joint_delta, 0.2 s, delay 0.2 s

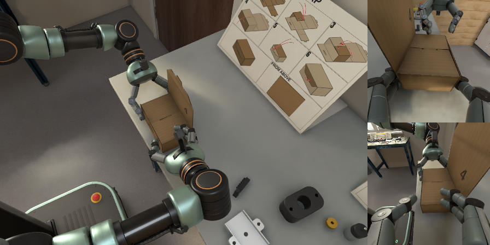R joints 7 6 79 66 -89 -4, 453 -76 878, 1 87 -50, 100 0 1, 45, tips 0 -32 146, 12 30 147, -12 30 146. L joints 15 3 58 65 -83 -15, 478 54 826, 1 -88 -47, -100 -1 0, 88, tips 0 52 146, 12 -53 147, -12 -53 148. Torso joints 809. Base. Camera 340 -396 1500, 23 47 -85, 89 -46 -1

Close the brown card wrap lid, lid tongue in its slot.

R510521515517485525503t500500500i500500500m500507502 L500501501501497500485t500486499i500508500m500515500 B500500500
